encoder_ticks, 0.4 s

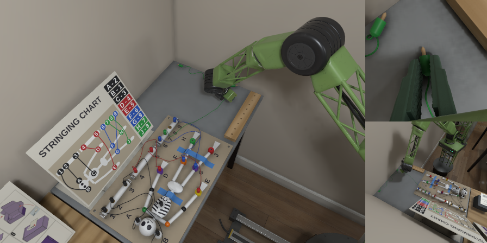R joints -6 53 90 -47 53 132, 944 -56 4, -2 -59 -81, -100 3 0, 13. Torso joints 548. Base. Camera 400 695 979, 47 -38 -80, -62 -78 0
1985,2656,3074,1510,2649,3550,13,548,0,0,2048

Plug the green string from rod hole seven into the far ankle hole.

1985,2648,3076,1517,2644,3537,0,548,0,0,2048
